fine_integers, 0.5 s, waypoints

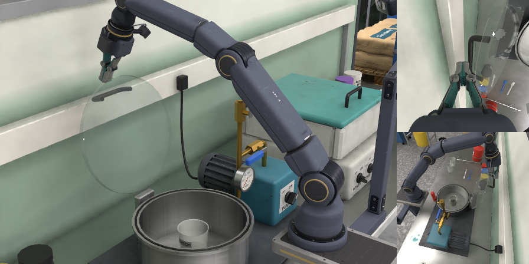R 687 80 1284, 43 0 -90, -90 0 -43, 0. Camera -357 1018 1716, 57 -72 -39, -79 -62 -1
68730,8035,128398,-19757,19715,-4416,0

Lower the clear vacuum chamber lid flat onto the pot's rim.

67329,7984,128232,-20031,19954,-4047,24
